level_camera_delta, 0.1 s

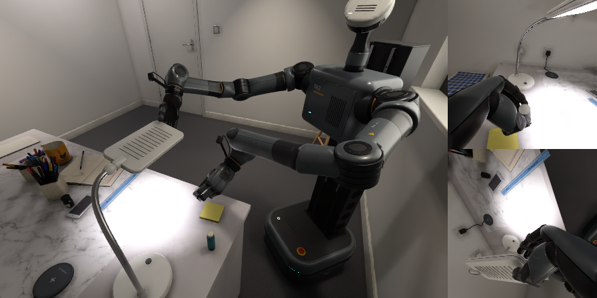R -218 317 624, -1 6 -100, -17 98 6, 29, tips 16 23 124, 25 69 125, 6 69 124, -15 71 121. L -96 532 525, -68 73 11, 21 5 98, 17, tips 17 -30 123, 25 -64 125, 6 -62 125, -14 -43 56. Camera 647, -1 56 83, 100 2 0

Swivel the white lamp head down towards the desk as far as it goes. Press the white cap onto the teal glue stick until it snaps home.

R505498532501500502521t501491500i501511500m500510500r499510500 L527496472500483507485t504472489i499516495m500515493r500501501
